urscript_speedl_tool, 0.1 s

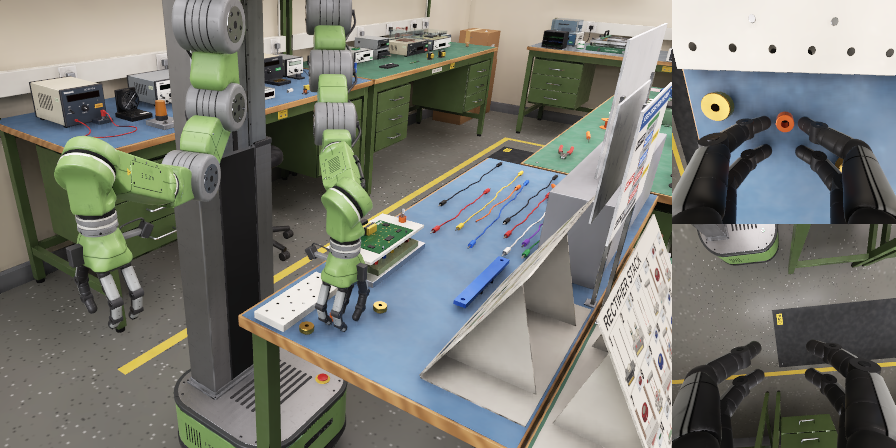R -361 547 793, 0 100 0, 77 0 -64, 49, tips 18 -33 147, 18 33 147, -18 32 146, -18 -32 147. L 33 657 946, 0 100 0, 59 0 81, 29, tips 19 23 147, 18 -23 147, -18 -22 147, -18 22 146. Base. Camera 1472, 1 43 90, 100 -3 0

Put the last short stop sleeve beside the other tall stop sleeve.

speedl(in_tool([0.000, 0.000, 0.000, 0.00, 0.00, 0.00]), a=5) # right
rq_move(155) # right
set_thumb([0.000, 0.000, 0.000]) # right
set_index([0.000, 0.000, 0.000]) # right
set_middle([0.000, 0.000, 0.000]) # right
set_ring([0.000, 0.000, 0.000]) # right
speedl(in_tool([0.000, 0.000, 0.000, 0.00, 0.00, 0.00]), a=5) # left
rq_move(203) # left
set_thumb([0.000, -0.030, 0.000]) # left
set_index([0.000, 0.031, 0.000]) # left
set_middle([0.000, 0.032, -0.002]) # left
set_ring([0.000, -0.023, -0.001]) # left
set_base([0.000, 0.000, 0.00])
